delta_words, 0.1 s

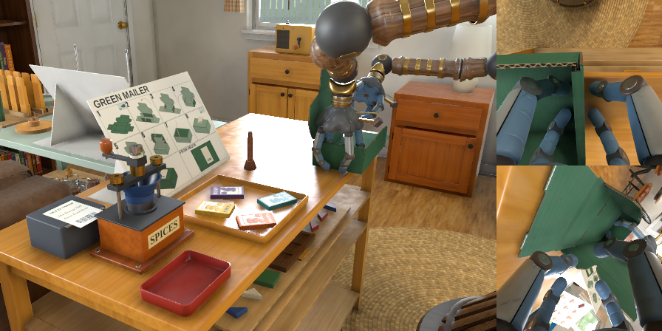R 387 463 1646, -47 53 -71, -42 -84 -35, 50, tips 0 -17 179, 43 0 179, 0 53 179, -44 0 179. L 269 517 1322, 2 100 1, 26 1 -97, 48, tips 0 35 178, 34 1 179, 0 -33 178, -34 0 178. Base. Camera 537, 0 37 93, 100 0 0

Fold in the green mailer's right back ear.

R left 7 down 3 away 5 tipnear 1 cw 2 tipright 2 close 11t500501500i487500500m500488500r513500500 L left 1 down 12 near 1 tipnear 1 tipleft 1 open 11t500500500i505492504m503488505r500500500 B500500500
